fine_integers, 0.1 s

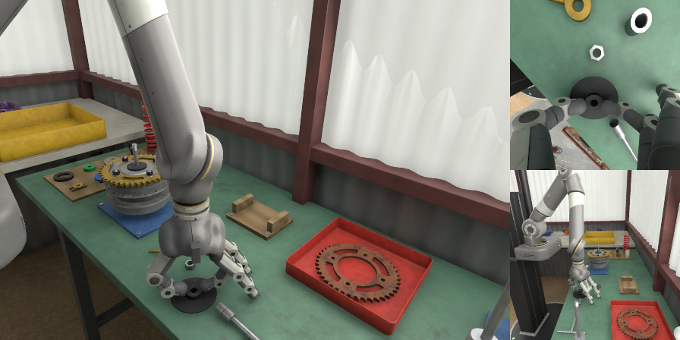R 384 -167 756, 0 0 -100, 90 -44 0, 24, tips 0 -26 158, 30 109 169, 0 21 160, -30 107 170. Base. Camera 140 -581 1243, 61 66 -44, 75 -66 5
38352,-16665,75609,-26690,-16551,9,2371,0,-2614,15814,3034,10879,16863,0,2087,16014,-3034,10746,16991,0,0,0

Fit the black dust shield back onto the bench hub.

38371,-16501,78296,-26841,-16310,2,910,0,-1887,15506,3034,10132,17311,0,935,15464,-3034,10251,17211,-9,4,1
